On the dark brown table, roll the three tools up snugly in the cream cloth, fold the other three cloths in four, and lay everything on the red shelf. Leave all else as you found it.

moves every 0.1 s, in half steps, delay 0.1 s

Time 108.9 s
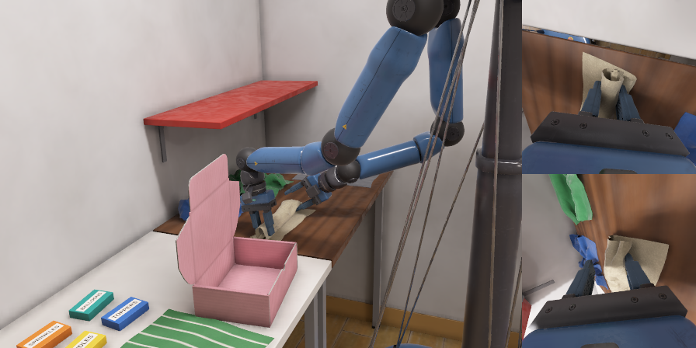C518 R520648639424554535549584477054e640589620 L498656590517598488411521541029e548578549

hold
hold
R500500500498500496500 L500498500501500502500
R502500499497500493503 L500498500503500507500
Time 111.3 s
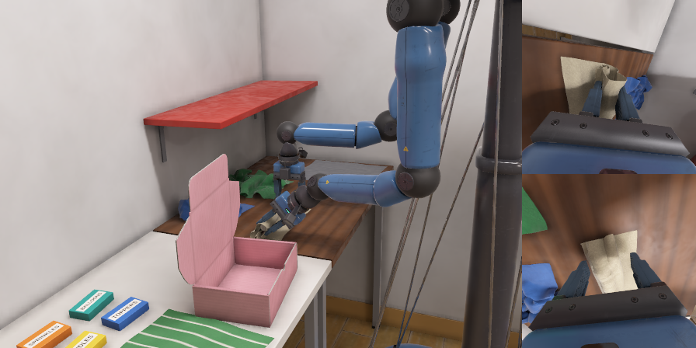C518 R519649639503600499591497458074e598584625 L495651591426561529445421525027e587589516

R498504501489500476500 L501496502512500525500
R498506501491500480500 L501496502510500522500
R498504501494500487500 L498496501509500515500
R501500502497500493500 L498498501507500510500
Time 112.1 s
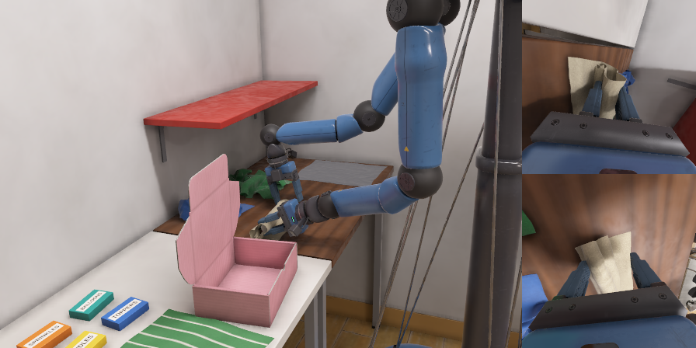C518 R519650640522597490588476459074e582577629 L495651592416541535463409517027e588589515

hold
L500498500
L500498500503500501500
R502498499
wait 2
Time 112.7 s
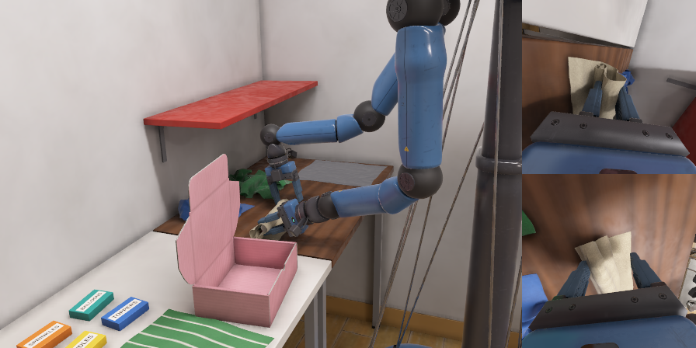C518 R519650640522597490588476459074e583577629 L495651592416540535463409517027e588589515

hold
R502498499501500502496 L500498500498500496500
R504496498502500504489 L498498501497500493500
R505494497503500505500 L497500499496498486500
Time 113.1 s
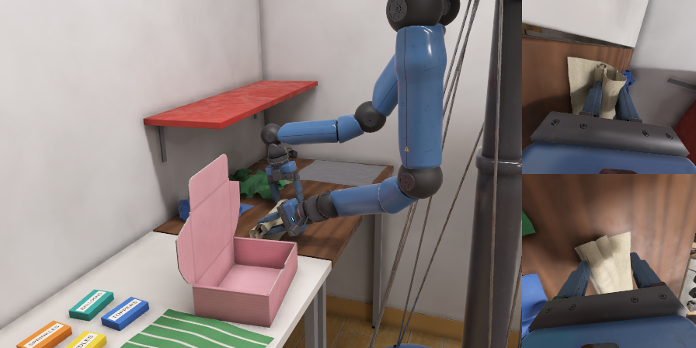C518 R519649640521597491588477459074e584578629 L495651592417543534461410518027e588589514

R509492496503500507479 L496500500493498479500
R511490495505500511500 L496502502488500475500
R513492494506500513486 L495502503487500473500
R513494494505500511500 L495504503487498471500
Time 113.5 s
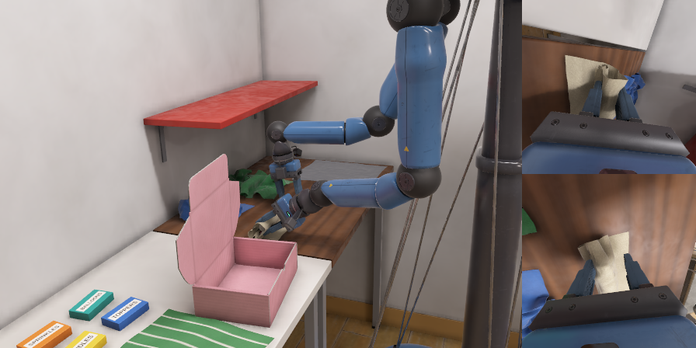C518 R521648639514599494590485458046e589581627 L494651592424558531448418524027e587589516

R512496492505500511494 L497506503488498470500
R512498492504500509500 L497506503488500470500
R515500493503500507495 L495506503487502471500
R515500493503500507500 L495506503486500469500
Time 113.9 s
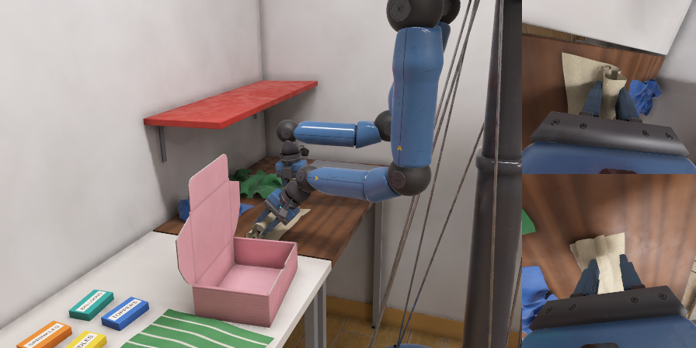C518 R524647637506600497590493458034e598584625 L493652592439576524431435531027e583590521

R515500493503500507495 L496506502486500469500
R512500497503500507500 L496506502487500471500
R508500498503500505500 L496506502487500471500
R504500498 L496506502487500471500
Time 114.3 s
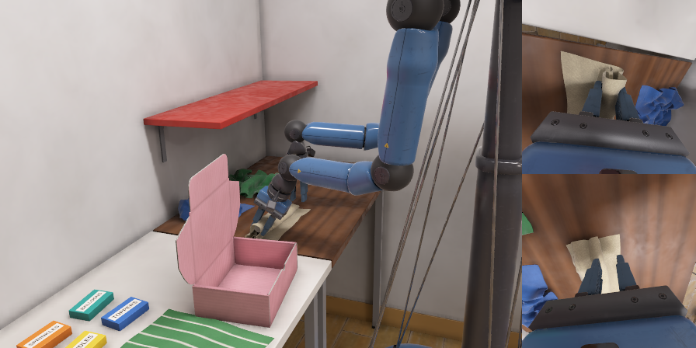C518 R527647636501600500591500458029e605587623 L492654593461591514417458537027e573589530

R501502497 L496504502487500471500
R501504497 L496506502487500471500
R502506499500500500497 L496506502487500471500
L498506501487500473500
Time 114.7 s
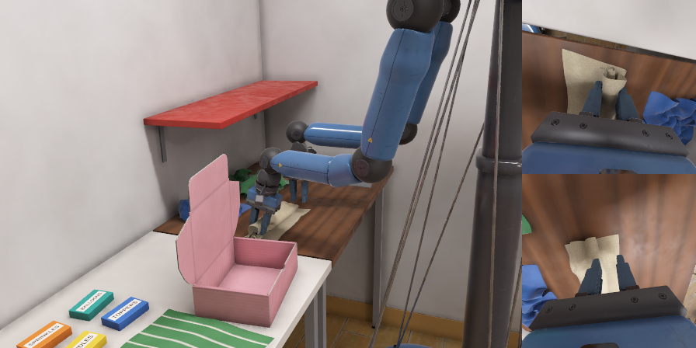C518 R527648636500600500591500458029e605587623 L491655593480598506411479540027e565587537

R500504500 L500506500489500476500
L499506498492500484500
R500502500 L499506498494500492510
hold
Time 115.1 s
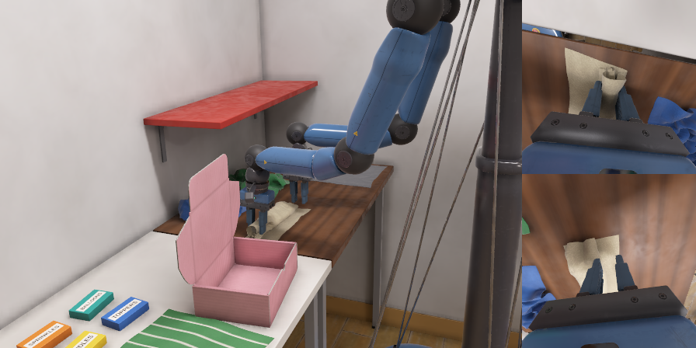C518 R527649636500600500591500458026e606587623 L491655594496600499409496541027e555582544

hold
hold
hold
hold
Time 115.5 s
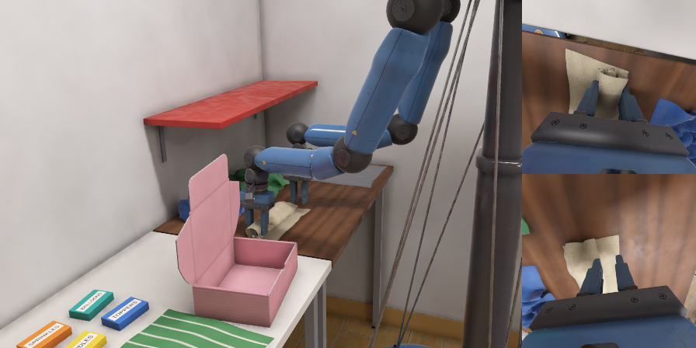C518 R527649636500600500591500458026e606587623 L491656593496600498409497541037e555582544

L500500500500500500509
hold
hold
hold
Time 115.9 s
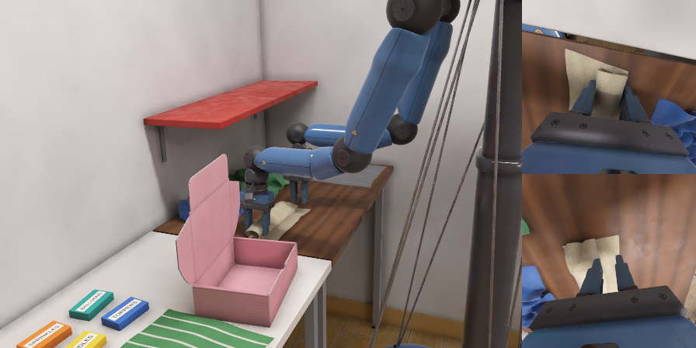C518 R527649636500600500591500458026e606587623 L491656593496600498409497541046e555582544

hold
hold
L500500500
hold
L498500501
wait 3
L502492499
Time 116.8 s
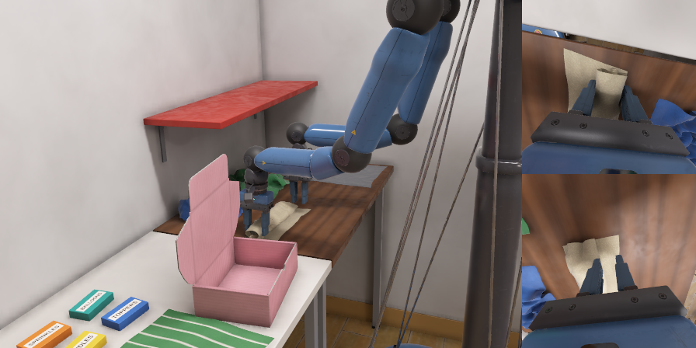C518 R527649636500600500591500458026e606587623 L491656594496600498409497541046e554582545

L502482499
L502470499
L504462498500500500494
L509462496
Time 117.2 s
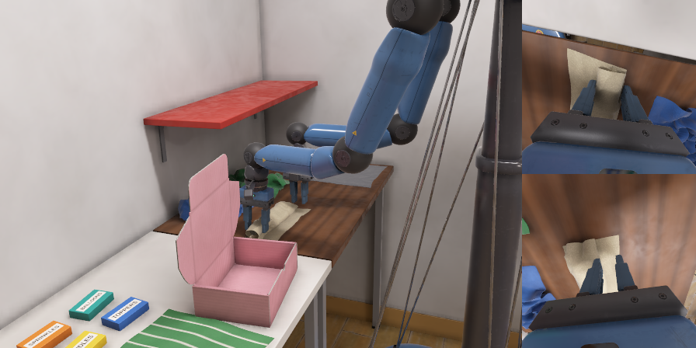C518 R527649636500600500591500458026e606587623 L491651593496600499409497541046e556583544

L520468491500500500485
L536480483
L547490478499500498481
L545502479498500496500
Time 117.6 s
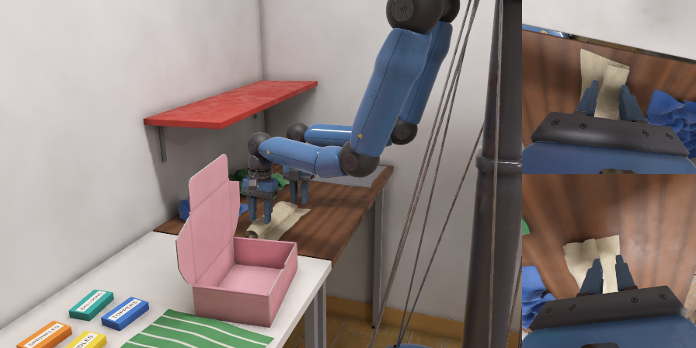C518 R527649636500600500591500458026e606587623 L497645591496600499409497541027e562586539

L536514483497500495500
L525516488
L515512495
L506506499499500498500
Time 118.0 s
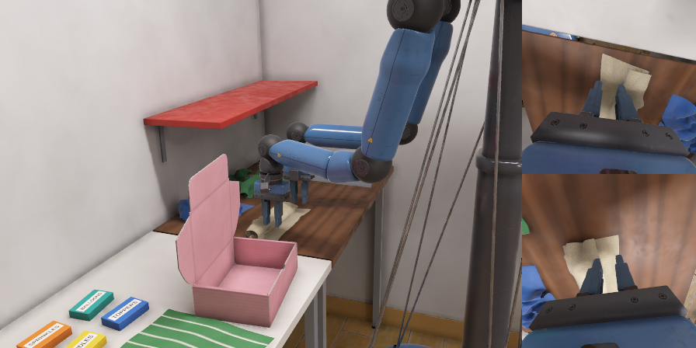C518 R527649636500600500591500458026e606587623 L504648587498600497409499541027e566587536

hold
hold
hold
R500504500 L499506498
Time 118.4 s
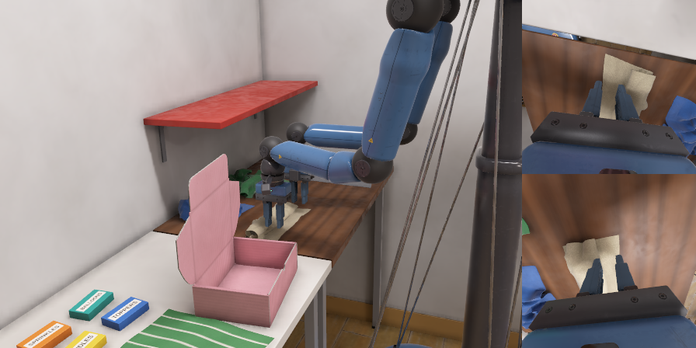C518 R527649636500600500591500458026e606587623 L505648587499600497409500541027e566587536

R502510499 L499512498
R502520499 L500522500502500499500
R502528499 L500528500504500498500
R502526499 L500528500
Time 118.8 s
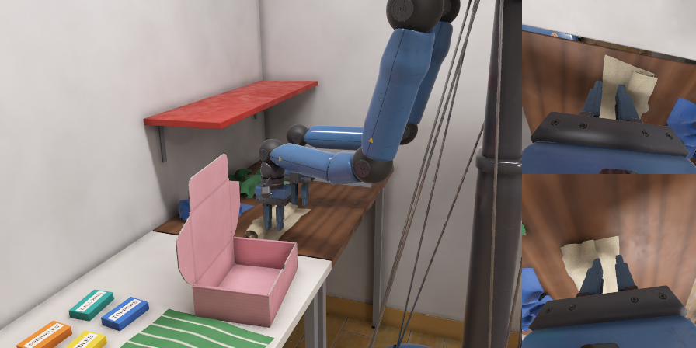C518 R527652636500600500591500458026e606587623 L504652587499600498409500541027e565587536

R502522499501498502500 L500526500502502499500
R502518499 L500520500
R500516500 L500514500503500501500
R500512500 L502512499
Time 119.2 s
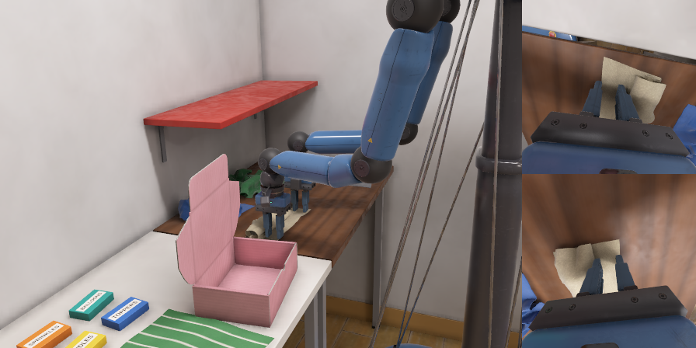C518 R528657636500600500591500459026e606587623 L504657587500600499409500542027e565587536

R500508500 L502510499
R500506500 L500506500
R500506500 L500506500500500500497
L500506500500500500509
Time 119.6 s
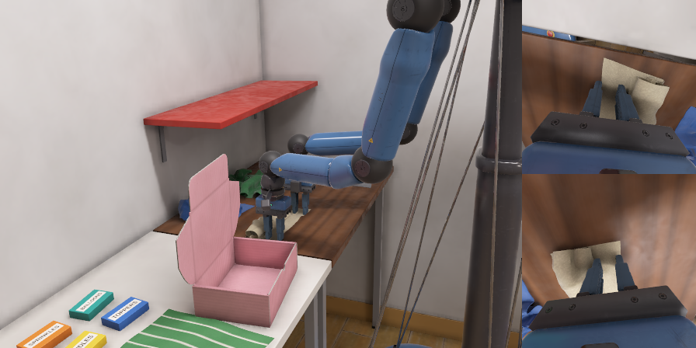C518 R527658636499600501591501459026e605587623 L504658587499600500409499542027e565587536

hold
hold
R500506500500500500494 L500506500499500498494
hold
L500506500500500500500
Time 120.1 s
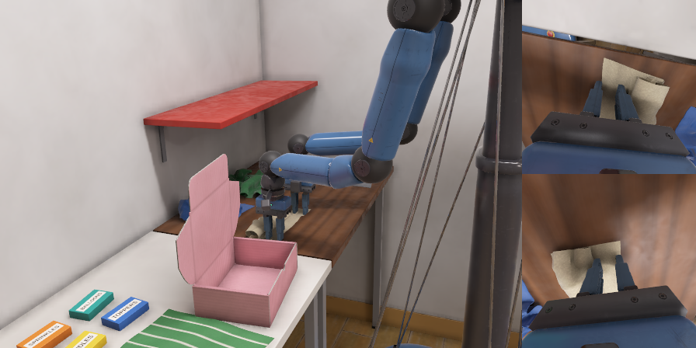C518 R527658636499600501591501459026e605587623 L504658587500600500409500542026e565587537

hold
hold
hold
R502506499499500498495 L500506500500500500494
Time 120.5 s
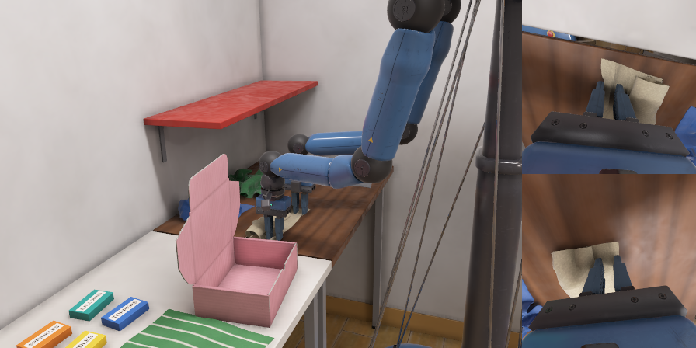C518 R527658636499600501591501459020e605587623 L504658587500600500409500542020e565587537

hold
hold
R502506499500500500494 L502506499500500500495
hold
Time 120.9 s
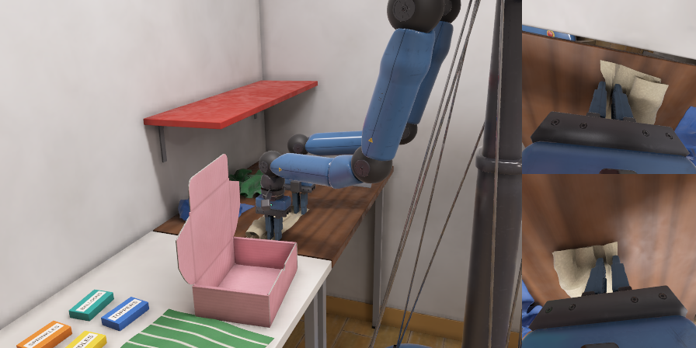C518 R527658636499600500591501459009e605587623 L504658587499600500409500542010e565587536

hold
hold
hold
hold
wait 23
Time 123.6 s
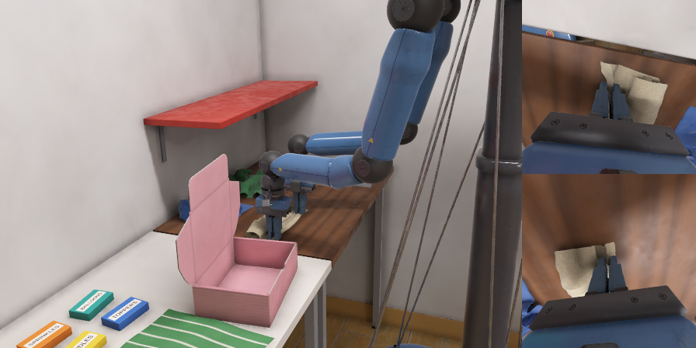C518 R527658636499600501591501459009e605587623 L504658587499600500409499542010e565587536

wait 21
R502506499499500498495 L501506497499500498495
L501506497499500498495
L500506500499500498495
hold
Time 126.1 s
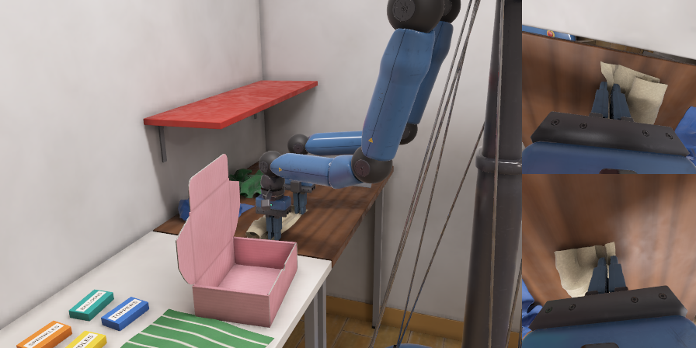C518 R527658636499600500591501459009e605587623 L504658587500600500409500542010e565587536

L501506497500500500500
hold
hold
hold
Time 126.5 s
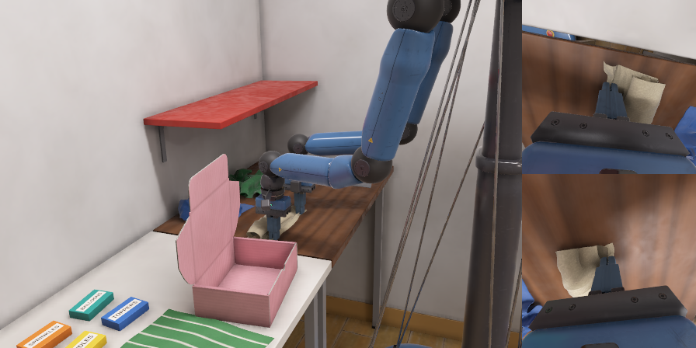C518 R527658636499600500591501459002e605587623 L504658587499600500409499542002e565587536

hold
hold
hold
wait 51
R502502499501500502500 L503504497501500502500
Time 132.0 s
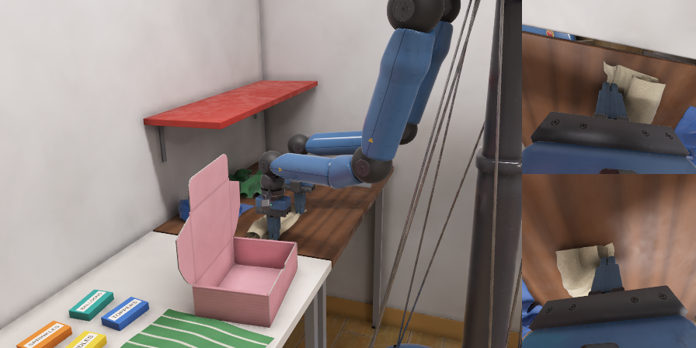C518 R527658636499600500591501459002e605587623 L504658587499600500409499542002e565587536

R504498498502500504500 L506498495502500504500
R507490497504500509500 L511490495503500507500
R511480495506500513500 L515480493506500513500
R519476493508500516500 L522476490506500517500
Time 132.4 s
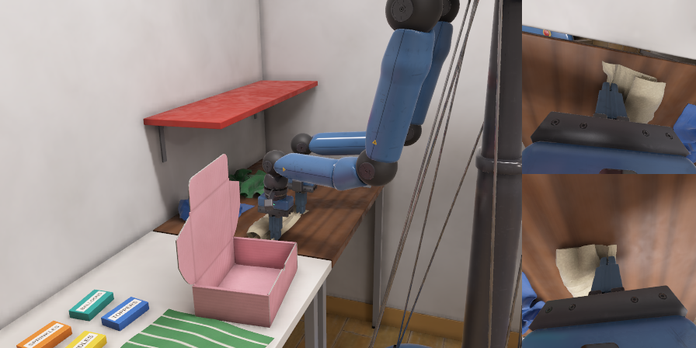C518 R528657635494600503591506459002e609588622 L506657587495600503409494542002e568588534

R524476491508500518500 L527476487507500519500
R529478487508500518500 L529478487508500518500
R533480485508500518500 L531478486508500518500
R533480485508500518500 L531480486508500518500
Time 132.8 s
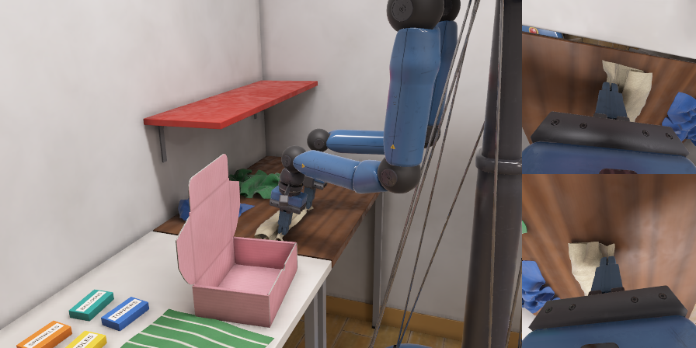C518 R534652633481598509589521460002e622589620 L512652584481598508411479541002e579589525

R531480486508500518500 L531480486508500518500
R529476487508500516500 L528476485508500516500
R529474487508500516500 L527472487508500516500
R527472487507500515500 L525472488507500515500
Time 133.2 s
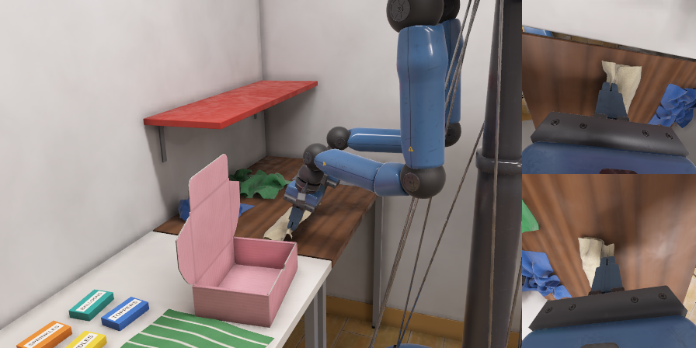C518 R540646630468594515585535461002e637589619 L518646581468594514415465539002e589589514

R524470491507500515500 L525470488509500514500
R522468490507500515500 L524468489507500515500
R522466490504500514500 L522466490506500513500
R520468491503500512500 L518468492505500511500
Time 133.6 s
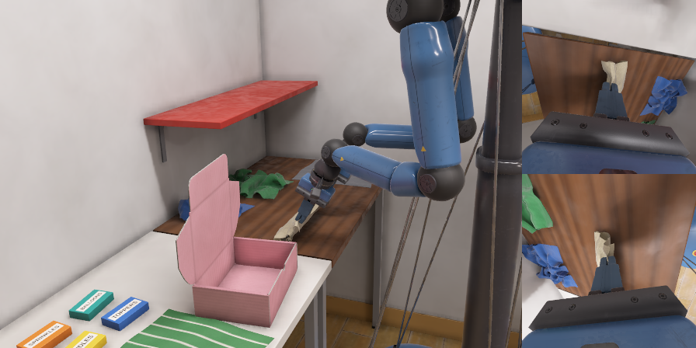C518 R547638627457588519580547463002e652586621 L524639578457588519420453537002e597586502

R516472492505500511500 L515470493505500511500
R511480495503500507500 L511478495503500507500
R505488497502500504500 L507488497502500504500
R502494499
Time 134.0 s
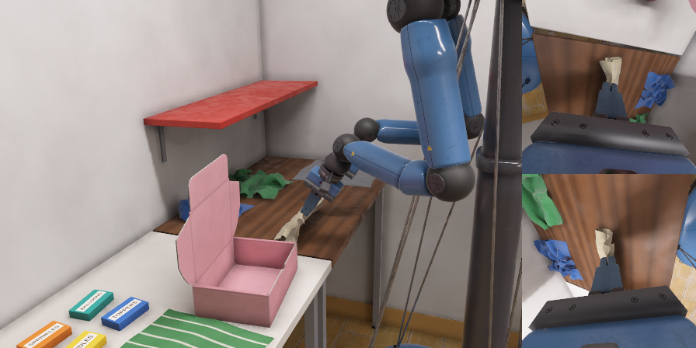C518 R549634626452585521577553465002e656585623 L527634577452585522423448536002e598585497

R500498500
hold
hold
hold
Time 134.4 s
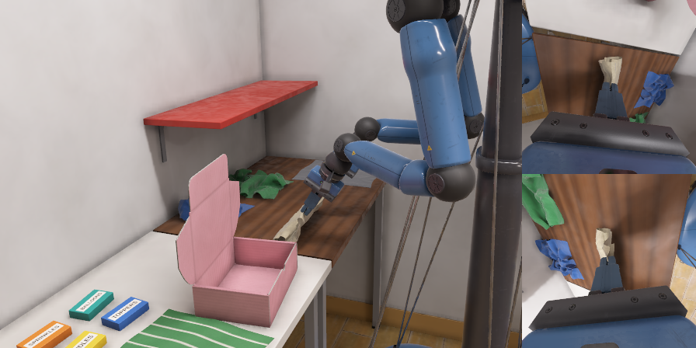C518 R549633626452585522577553465002e657585623 L527634577452585522423447535002e598585497

hold
hold
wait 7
L500498500
R498496501501500502500 L498496501501500502500
